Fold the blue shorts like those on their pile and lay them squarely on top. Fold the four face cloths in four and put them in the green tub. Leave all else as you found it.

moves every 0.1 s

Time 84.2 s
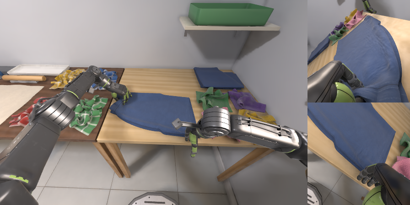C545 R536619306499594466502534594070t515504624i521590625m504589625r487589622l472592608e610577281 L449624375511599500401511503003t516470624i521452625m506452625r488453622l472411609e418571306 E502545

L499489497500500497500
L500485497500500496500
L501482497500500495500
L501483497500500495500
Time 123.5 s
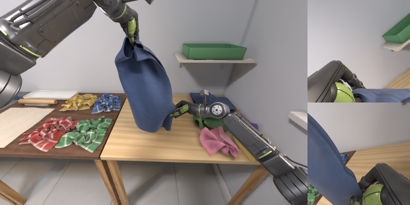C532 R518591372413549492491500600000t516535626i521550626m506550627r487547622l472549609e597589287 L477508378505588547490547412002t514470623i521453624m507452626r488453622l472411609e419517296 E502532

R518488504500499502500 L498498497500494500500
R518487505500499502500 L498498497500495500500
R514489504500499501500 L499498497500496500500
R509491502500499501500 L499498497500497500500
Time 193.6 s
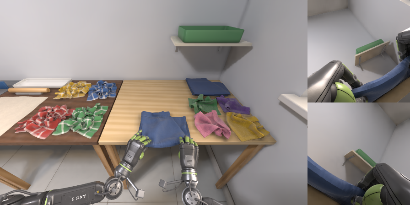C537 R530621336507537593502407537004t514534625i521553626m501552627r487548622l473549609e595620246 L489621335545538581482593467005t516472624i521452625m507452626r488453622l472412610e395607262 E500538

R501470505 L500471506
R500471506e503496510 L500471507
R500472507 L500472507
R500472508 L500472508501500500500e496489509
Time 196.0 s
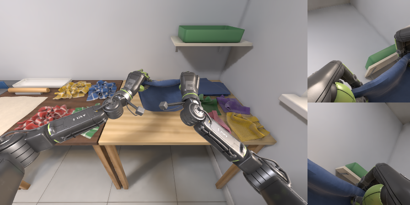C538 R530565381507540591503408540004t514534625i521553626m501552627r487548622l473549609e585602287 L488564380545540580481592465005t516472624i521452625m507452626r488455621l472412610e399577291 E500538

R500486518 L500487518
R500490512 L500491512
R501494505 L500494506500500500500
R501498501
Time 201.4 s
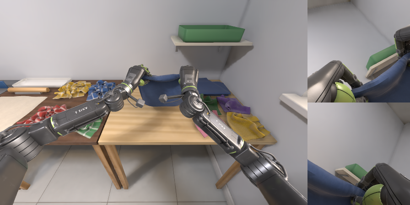C538 R530562385507540591503409540004t514534625i521553626m501552627r487548622l473549609e583597291 L488562385545540580481591465005t516472624i521452625m507452626r488455621l472412610e401573294 E500538

R501515499e500515501 L500515499e501516501
R500510499e500512501 L500510499e501513501
R500503498e500506501 Le501506501
R500499498
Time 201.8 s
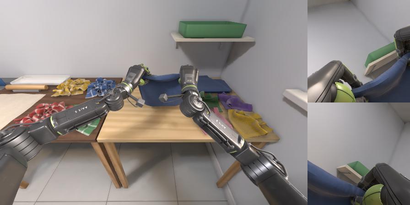C538 R530561385507540591503408540004t514534625i521553626m501552627r487548622l473549609e583597291 L488561385545540580481592465005t516472624i521452625m507452626r488455621l472412610e401573294 E500538

hold
hold
hold
L500499499
B503500498
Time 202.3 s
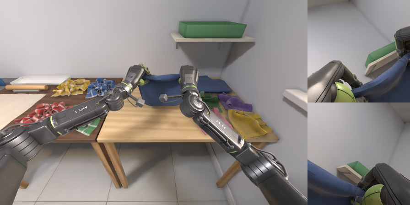C538 R530561385507540591503408540004t514534625i521553626m501552627r487548622l473549609e583598291 L488561385545540580481591465005t516472624i521452625m507452626r488455621l472412610e401573294 E500538

B510500494
B518501489
B526501484
B534501479
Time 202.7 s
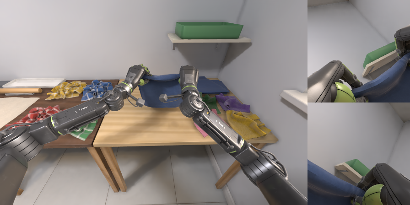C537 R530561386507540591503408540004t514534625i521553626m501552627r487548622l473549609e583598292 L488561385545540580481592465005t516472624i521452625m507452626r488455621l472412610e401574295 E500538

B541501475
B546500471
B551500469
B554501467
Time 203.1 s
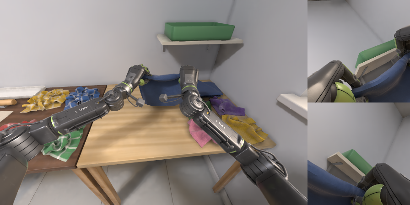C538 R530561386507540591503409540004t514534625i521553626m501552627r487548622l473549609e583598292 L488561385545540580481591465005t517472624i521452625m507452626r488455621l472412610e401574294 E500538

B557501465
B559500463
B559500463
B558500464
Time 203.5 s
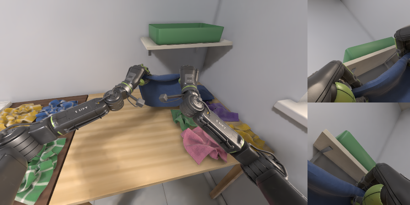C538 R530561385507540591503409540004t514534625i521553626m501552627r487548622l473549609e583598291 L488561385545540580481591465005t517472624i521452625m507452626r488455621l472412610e401573294 E500538

B555501466
B552501468
B548500470
B543500474
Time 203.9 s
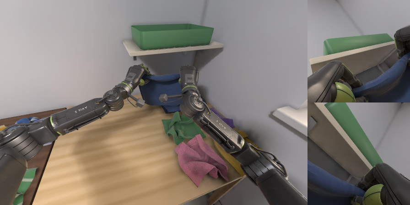C538 R530561385507540591503409540004t514534625i521553626m501552627r487548622l473549609e584598291 L488561384545540580481592465005t517472624i521452625m507452626r488455621l472412610e401573293 E500538

B536501478
B529501482
B522501486
B514500492
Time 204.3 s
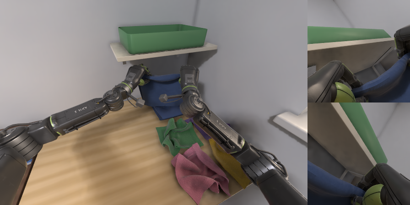C538 R530561385507540591503409540004t514534625i521553626m501552627r487548622l473549609e583598290 L488561384545540580481591465004t517472624i521452625m507453626r488455621l472412610e401573293 E500538

hold
hold
hold
hold
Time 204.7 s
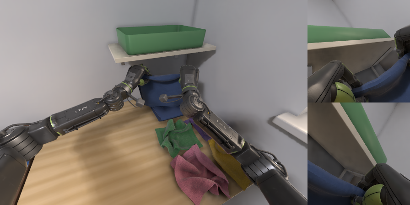C538 R530561385507540591503408540004t514534625i521553626m501552627r487548622l473549609e583598291 L488561384545540580481592465004t517472624i521452625m507453626r488455621l472412610e401573294 E500538

hold
hold
hold
hold
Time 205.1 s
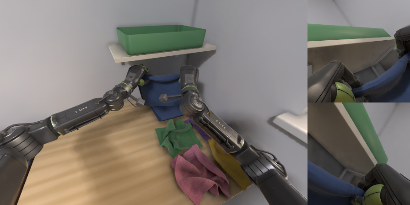C538 R530561385507540591503409540004t514534625i521553626m501552627r487548622l473549609e583598291 L488561385545540580481591465004t517472624i521452625m507453626r488455621l472412610e401573294 E500538

L500498498
R500499499
hold
hold
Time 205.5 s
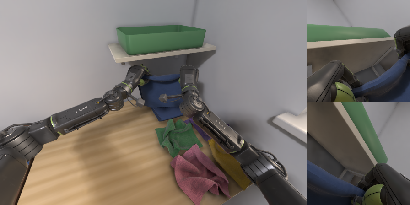C538 R530561385507540591503409540004t514534625i521553626m501552627r487548622l473549609e583598291 L488561385545540580481591465004t517472624i521452625m507453626r488455621l472412610e401573294 E500538

hold
hold
hold
hold
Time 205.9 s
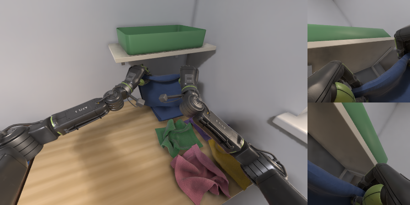C538 R530561385507540591503409540004t514534625i521553626m501552627r487548622l473549609e583598291 L488561385545540580481591465004t517472624i521452625m507453626r488455621l472412610e401573294 E500538

hold
hold
hold
hold
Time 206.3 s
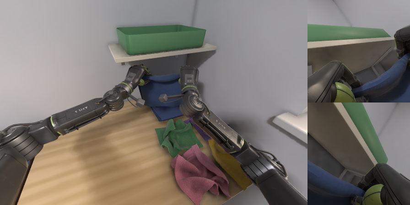C538 R530561385507540591503409540004t514534625i521553626m501552627r487548622l473549609e583598291 L488561385545540580481591465004t517472624i521452625m507453626r488455621l472412610e401573294 E500538

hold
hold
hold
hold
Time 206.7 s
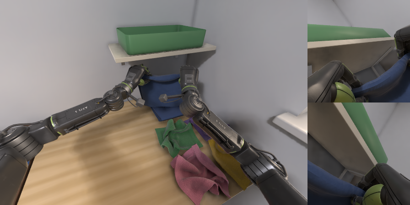C538 R530561385507540591503409540004t514534625i521553626m501552627r487548622l473549609e583598291 L488561385545540580481591465004t517472624i521452625m507453626r488455621l472412610e401573294 E500538

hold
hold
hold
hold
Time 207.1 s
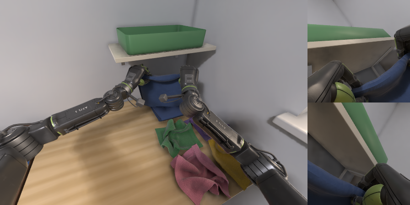C538 R530561385507540591503409540004t514534625i521553626m501552627r487548622l473549609e583598291 L488561385545540580481591465004t517472624i521452625m507453626r488455621l472412610e401573294 E500538

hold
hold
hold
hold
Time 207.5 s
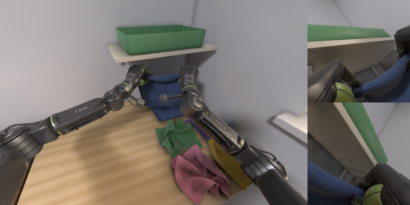C538 R530561385507540591503409540004t514534625i521553626m501552627r487548622l473549609e583598291 L488561385545540580481591465004t517472624i521452625m507453626r488455621l472412610e401573294 E500538

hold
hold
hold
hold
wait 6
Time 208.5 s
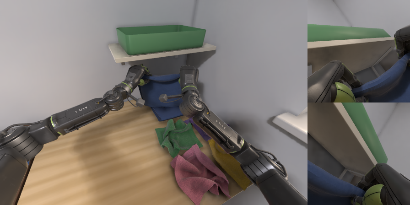C538 R530561385507540591503409540004t514534625i521553626m501552627r487548622l473549609e583598291 L488561385545540580481591465004t517472624i521452625m507453626r488455621l472412610e401573294 E500538

R502499503500499500500 L502499502500499500500
R504499509500497500500 L504499505500497500500
R506499515500496500500 L506499508500496500500
R507500518500495500500 L507500511501495500500
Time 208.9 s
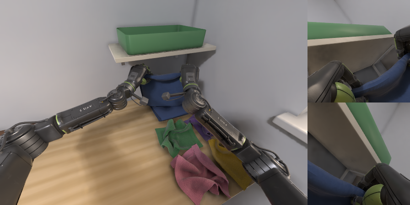C538 R531562391503541591501409541004t514534625i521553626m501552627r487548622l473549609e584596292 L490561388541541582482591463004t517472624i521452625m507453626r488455621l472412610e404573296 E500538

R507500520500495500500 L508500512501494500500
R507499520500494500500 L508500512500494500500
R507499520501494500500 L508499512500494501500
R507500519501494500500 L508500511500494500500
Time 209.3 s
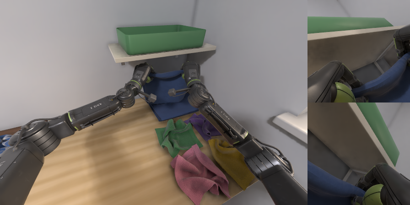C538 R534562400495540591497409540004t514534625i521553626m501552627r487548622l473549609e585593293 L493562394534541585485591462004t517472624i521452625m507453626r488455621l472412610e411574299 E500538

R506500520500494500500e501489506 L508500511501494500500
R506499520500495500500e500488507 L507500512501495500500
R506499520500495500500 L507499512500495500500
R506500520500494500500 L507500512500494500500e520496508
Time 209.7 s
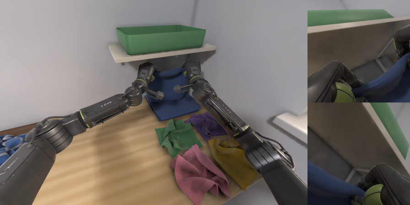C538 R536563410487541590494409540004t514534625i521553626m501552627r487548622l473549609e585589295 L496563400527541587489591461004t517472624i521452625m507452626r488455621l472412610e419575302 E500538

R507499520500494501500 L508499512501494500500
R507500520500494501500 L508499512501494500500
R506499520501495500500 L508499512500494500500
R506499520501495499500 L507500512500494500500
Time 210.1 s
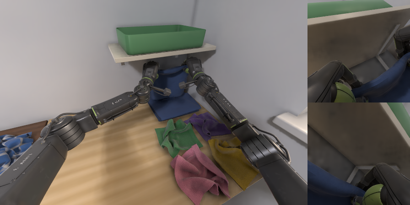C538 R538564419479540589491408539004t514534625i521553626m501552627r487548622l473549609e581585299 L499563406519541589492591460004t517472624i521452625m507452626r488455621l472412610e428573305 E500538

R506499520500494500500 L507499511500494500500
R506498519500495500500 L507499511501495500500
R505499515500496500500 L506499509501496501500
R503499510500497500500 L503499506500497500500
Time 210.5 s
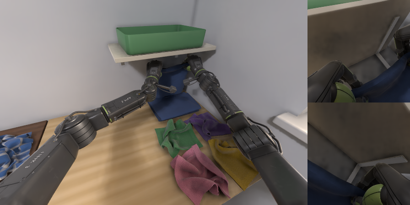C538 R540564428473541587488409539004t515534625i521553626m501552627r487548622l473549609e575579304 L502564412512541591494591460004t517472624i521452625m507452626r488455621l472412610e437573306 E500538

L501498502500498500500
L499498499
R499498498
hold
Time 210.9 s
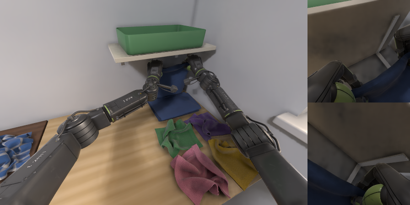C538 R541564428472541587488409539004t515534625i521553626m501552627r487548622l473549609e573578305 L502564412511541591495591460004t517472624i521452625m507452626r488455621l472412610e439573307 E500538

hold
hold
hold
hold
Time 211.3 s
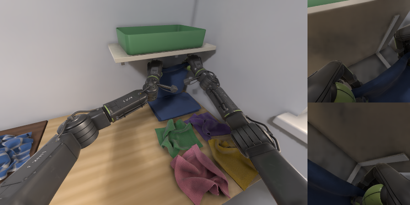C538 R540564428472541587488409539004t515534625i521553626m501552627r487548622l473549609e573578305 L502564412511541591495591460004t517472624i521452625m507452626r488455621l472412610e439573307 E500538

R499497498 L498498498
R498497498
L498498499
hold
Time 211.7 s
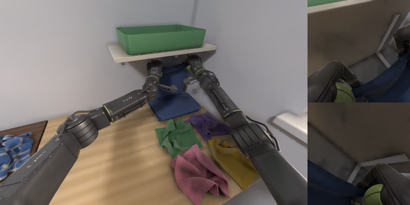C538 R540564428472541587488409539004t515534625i521553626m501552627r487548622l473549609e573578305 L502564412511541591495591460004t517472624i521452625m507452626r488455621l472412610e438573307 E500538

hold
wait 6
R500497498501500500500 L499497498501500500500
R500495498502500500500 L499496498502500499500
R499494498503500501500 L499495499503500499500
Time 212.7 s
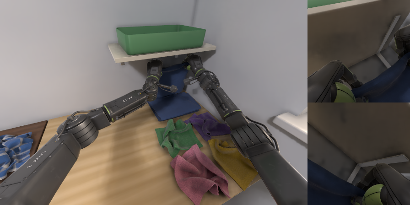C538 R540564428472540588488408538004t515534625i521553626m501552627r487548622l473549609e573578305 L502563412512539591495592461004t517472624i521452625m507452626r488455621l472412610e438573307 E500538

R499493498504500501500 L499494499504500500500
R499493498504500501500 L498494498504500500500
R499493498504500501500 L498494498504500499500
R499494498504500501500 L499493499504500499500
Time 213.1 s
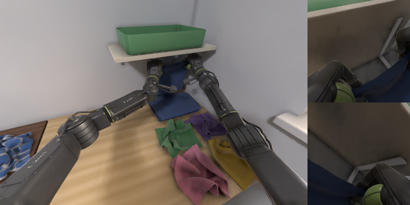C538 R540561429471534589490406533004t515534625i521553626m501552627r487548622l473549609e569580305 L502561412512534593495594466004t517472624i521452625m507452626r488455621l472412610e439573306 E500538

R499494498504500501500 L499493499504500499500
R499493498504500501500 L499493499504500499500
R499492498504500501500 L499494499504500499500
R499493499504500501500 L499494498504500499500
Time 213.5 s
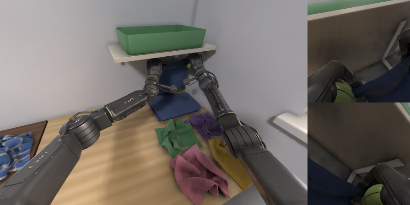C538 R540559429471529591491404527004t515534625i521553626m501552627r487548622l473549609e566581305 L502559413512529595496596471004t517472624i521452625m507452626r488455621l472412610e440574306 E500538

R499494499504500501500 L498494498504500500500
R499494498503500501500 L498494499504499500500
R499495498502500501500 L499495499
R500496498
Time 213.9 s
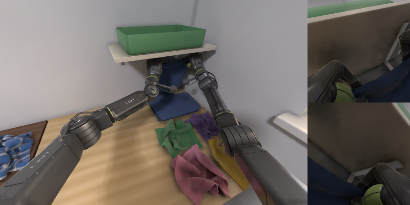C538 R540557429470525592493403523004t515534625i521553626m501553627r487548622l473549609e564580306 L502557413512525596497597476004t517472624i521452625m507452626r488455621l472412610e441574306 E500538

L499497498501500500500
hold
hold
hold
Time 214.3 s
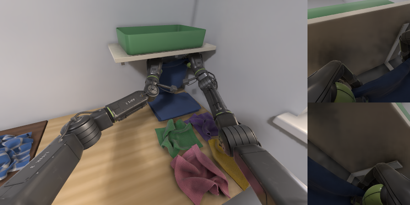C538 R540557429470524592493403523004t515534625i521553626m501553627r487548622l473549609e563580306 L502557413512524596497597476004t517472624i521452625m507452626r488455621l472412610e441574306 E500538

hold
hold
hold
hold
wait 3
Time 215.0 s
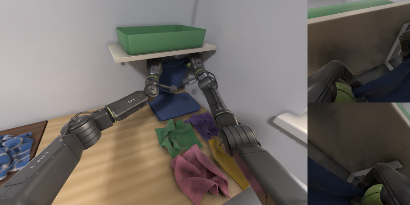C538 R540557429470524592493403523004t515534625i521553626m501553627r487548622l473549609e563580306 L502557413512524596497597476004t517472624i521452625m507452626r488455621l472412610e441574306 E500538

B505503500
B514507500
B519510500
B516508500
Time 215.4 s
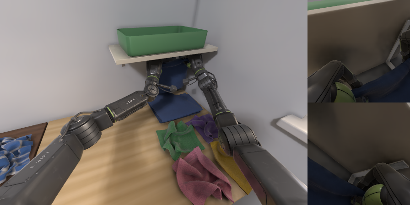C538 R540557430470524592493403523004t515534625i521553626m501553627r487548622l473549609e563580307 L501557413511524596497597476004t517472624i521452625m507452626r488455621l472412610e440574307 E500538

hold
hold
hold
hold
